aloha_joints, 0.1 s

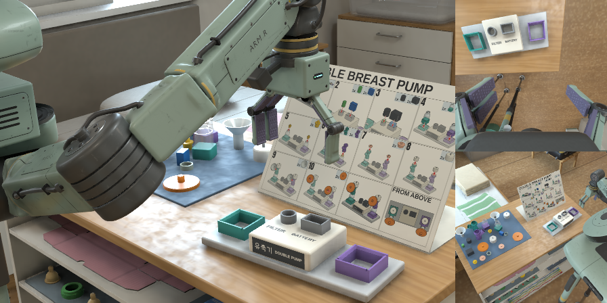R joints 100 107 -60 100 114 -115 9, 515 -319 260, 0 0 -100, 0 -100 0, 120. Torso joints 618. Base. Camera -185 -996 634, 60 72 -35, 75 -66 -5
[1.754, 1.870, -1.043, 1.738, 1.994, -2.010, 0.161, 1.00, 0.618, 0.000, 0.000, 0.000]

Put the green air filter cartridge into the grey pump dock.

[1.754, 1.871, -1.042, 1.739, 1.994, -2.010, 0.162, 1.00, 0.618, 0.015, 0.036, 0.011]
